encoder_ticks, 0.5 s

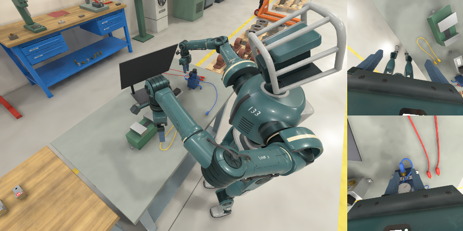R joints 39 96 -64 56 -71 81 0, 227 -722 991, -11 10 -99, -66 -75 0, 31. L joints 112 14 -89 77 -71 101 -115, 476 30 1236, 0 0 -100, 0 -100 0, 110. Torso joints 491. Base. Camera 474 455 1777, -8 -66 -74, -99 12 -1
2490,3140,1318,2689,1236,2969,2051,31,3321,2212,1039,2924,1244,3198,736,110,491,0,0,2048

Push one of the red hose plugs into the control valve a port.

2592,3304,1044,2726,1452,2833,1725,31,3321,2212,1039,2923,1245,3199,736,110,490,0,0,2048
